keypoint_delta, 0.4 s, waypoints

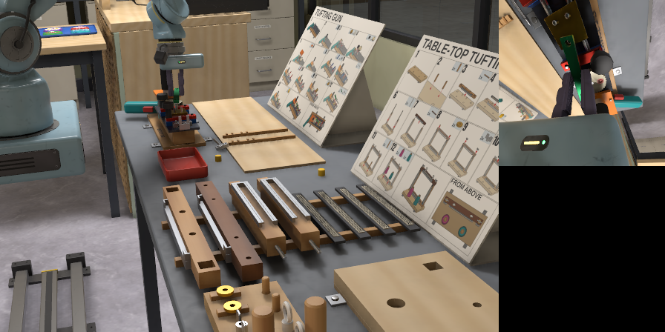R -198 362 1597, 1 99 -14, -100 0 -8, 13. Base. Camera 1218, -1 33 94, 100 4 0

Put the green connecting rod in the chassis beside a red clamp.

R500504499496500501505500501 B500500500
